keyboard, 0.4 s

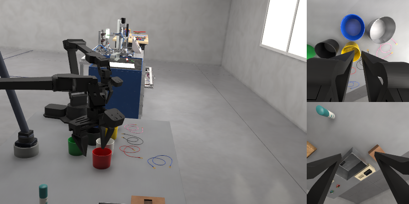R -140 421 825, 8 100 -2, 64 -3 77, 66. L -202 478 1461, 10 100 0, 62 -6 78, 13. Camera 649, 3 30 95, 100 -9 0

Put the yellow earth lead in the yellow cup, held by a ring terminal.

esc
